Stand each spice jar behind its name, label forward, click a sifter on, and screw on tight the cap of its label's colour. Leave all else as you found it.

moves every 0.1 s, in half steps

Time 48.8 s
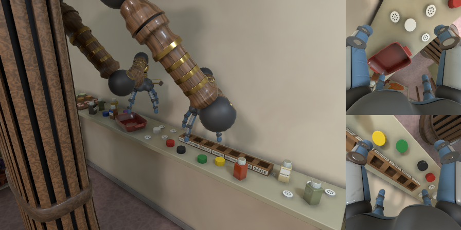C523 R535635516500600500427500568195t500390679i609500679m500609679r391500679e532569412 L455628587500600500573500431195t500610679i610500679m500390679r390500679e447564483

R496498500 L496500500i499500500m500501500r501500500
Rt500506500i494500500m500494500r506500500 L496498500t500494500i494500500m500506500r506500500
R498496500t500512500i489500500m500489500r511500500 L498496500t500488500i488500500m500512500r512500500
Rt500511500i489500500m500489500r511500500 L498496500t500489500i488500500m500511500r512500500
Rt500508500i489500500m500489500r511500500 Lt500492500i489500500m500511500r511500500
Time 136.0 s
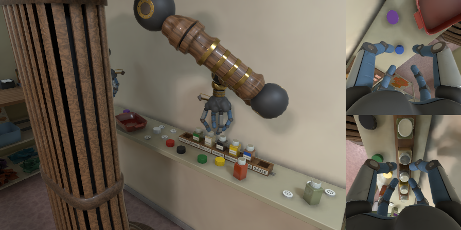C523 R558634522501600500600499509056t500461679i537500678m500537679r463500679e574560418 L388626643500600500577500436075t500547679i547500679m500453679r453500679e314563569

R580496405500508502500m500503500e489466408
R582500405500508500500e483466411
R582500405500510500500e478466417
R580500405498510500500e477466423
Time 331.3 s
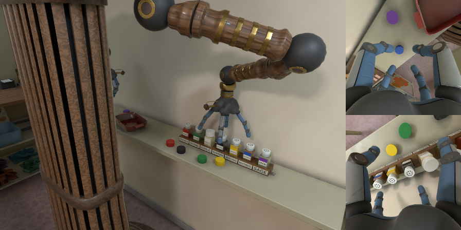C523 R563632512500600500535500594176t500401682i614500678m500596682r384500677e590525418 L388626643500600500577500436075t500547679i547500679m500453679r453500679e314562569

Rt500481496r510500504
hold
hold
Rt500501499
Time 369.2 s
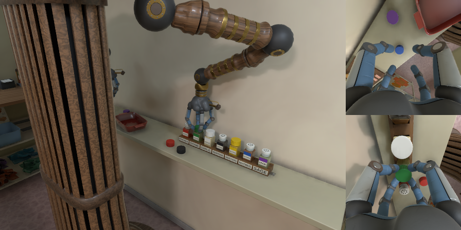C523 R536641542499600500400499505040t500471678i530500678m500530679r470500678e592522468 L388626643500600500577500436075t500547679i547500679m500453679r453500679e314563569

R500502496500602500500e491558463
R500502496500602500500
R500502496500602498500
R500502496500602498500
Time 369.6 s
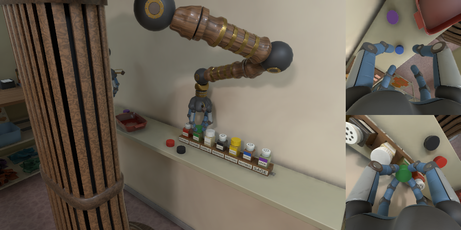C523 R536641542499600500433499575040t500471678i530500678m500530679r470500678e589536459 L388626643500600500577500436075t500547679i547500679m500453679r453500679e314562569

R500502496500602500500e476566467
R500502496500602500500
R498502498500600500500
R498502498500600500500
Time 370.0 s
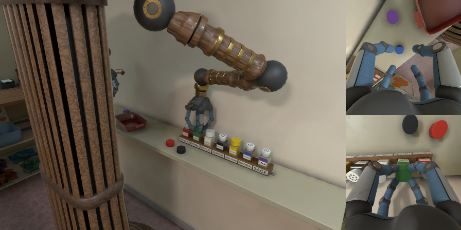C523 R536641542499600501505500600040t500471678i530500678m500530679r470500678e583551451 L388626643500600500577500436075t500547679i547500679m500453679r453500679e314562569

R500502498500602498500e459568475
R500502498500602498500
R500502498500602500500
R499502496500602500500m498473486r524500487e444570481
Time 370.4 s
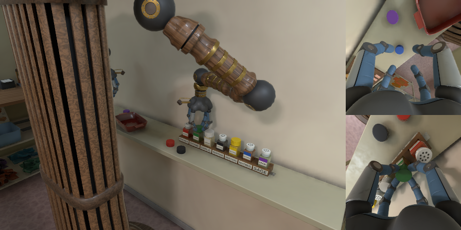C523 R536641543500600500574499567040t500471678i531500679m501531679r471501678e573567445 L388626643500600500577500436075t500547679i547500679m500453679r453500679e314562569

R499504496500602500500
R500504496502602500500
R500502498502598500500e431564489
R500502498500582500500
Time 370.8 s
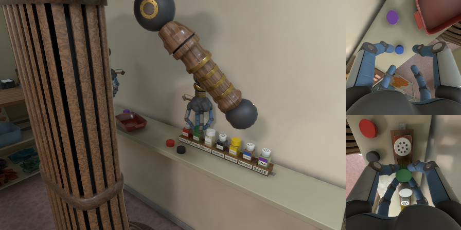C523 R536642542500600500600500496040t500471678i530499679m502530679r471501678e558582441 L388626643500600500577500436075t500547679i547500679m500453679r453500679e314563569

R500502498500562500500i474503486m496473486
R502502500500534500500i474506486m491473486r523495488
R502502498498512500500i475510486m488474486r523491488
Ri475512487m486474486r523489488
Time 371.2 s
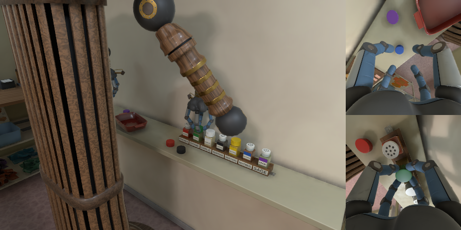C523 R536642542500600500595500468039t500471678i529494678m507530678r471507678e551587441 L388626643500600500577500436075t500547679i547500679m500453679r453500679e314563569

Ri476513487m485474486r524488488
R500500496t500512494i481505491m494479490r518496491
R500498496t500504498i494504497m496493497r507497497
Rt500499500i501500500m500501500r499500500
R500496498t500499500r499500500
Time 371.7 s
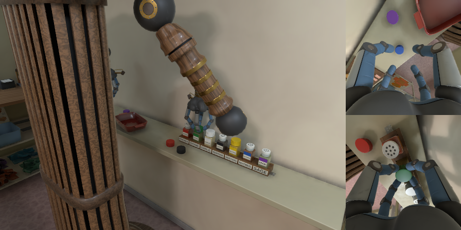C523 R536642542500600499595500468042t500470678i530493678m507531678r470507678e551587441 L388626643500600500577500436075t500547679i547500679m500453679r453500679e314563569

R500492498t500499500i501501500m499502500r499500500e508494503
R499480496502496500500t500498500i502501500m499502500r498499500e530478504
R493468491502486500500t500494500i506502500m498506500r494498500e548462504
R480464481500468500500t500488500i513504500m496511500r488495500e548458502
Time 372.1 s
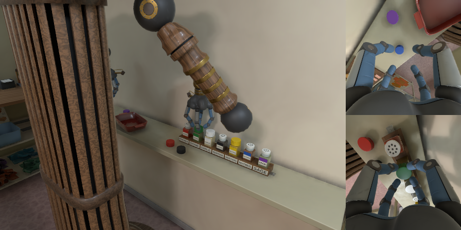C523 R535638542500600500596500472048t500466678i533494678m506534678r467506678e557583441 L388626643500600500577500436075t500547679i547500679m500453679r453500679e314563569

R469470472500448500500t500487500i514505500m495513500r486495500e542460499
R464484467500434500500e543460495
R458494463500426502500i505502500m497505500r495498500e543458497
R456498462500422502500t500498500i502501500e542454501
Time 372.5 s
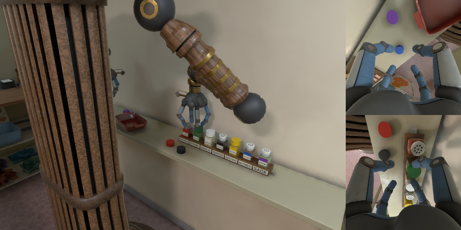C523 R527634536501600500598499520073t500454678i547499678m501547679r454501678e567573440 L388626643500600500577500436075t500547679i547500679m500453679r453500679e314563569

R456504462500422502500i501501500e540454505
R456520462500424502500i500501500r499499500e535456510
R458542463498426500500i500500501e525468509
R462566465500430500500e507490505
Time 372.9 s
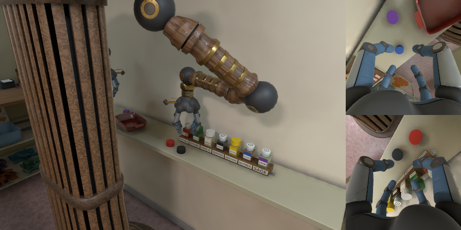C523 R517639528501600500570499572075t500453678i547500678m500547679r453500679e575564441 L388626643500600500577500436075t500547679i547500679m500453679r453500679e314562569

R467578470500440502500
R478560479500462502500
R489534489500482502500
R495514493500492502500
